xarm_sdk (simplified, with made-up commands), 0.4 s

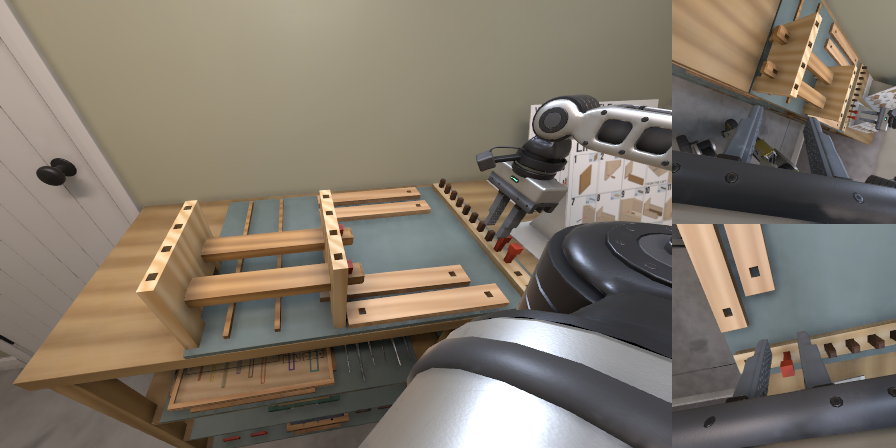R 176 -553 133, 4 6 -100, 84 -54 0, 28. L 436 162 326, 13 -68 -72, -33 -72 62, 44. Base. Camera 104 -56 460, 57 -51 -64, -66 -75 0
right.set_servo_cartesian([176.0, -552.8, 133.4, 179.9, -4.0, 57.0])
right.set_gripper_position(217)
left.set_servo_cartesian([436.4, 162.2, 326.2, 139.6, -18.3, -9.4])
left.set_gripper_position(340)
base.move(0.0, 0.0, 0.0)

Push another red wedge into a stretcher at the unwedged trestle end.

right.set_servo_cartesian([135.4, -598.0, 97.2, 180.0, -3.5, 56.5])
left.set_servo_cartesian([436.5, 162.1, 326.6, 139.6, -18.3, -9.4])
